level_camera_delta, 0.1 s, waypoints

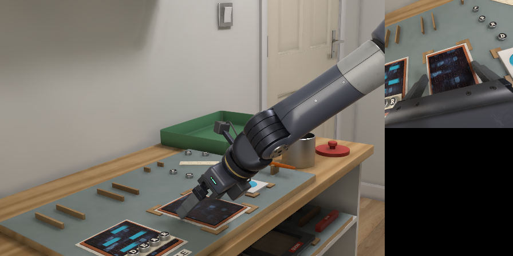R 6 377 880, -53 73 43, 63 0 78, 110. Camera 414, -1 25 97, 100 4 0

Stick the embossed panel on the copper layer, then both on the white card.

R507490495500501500501
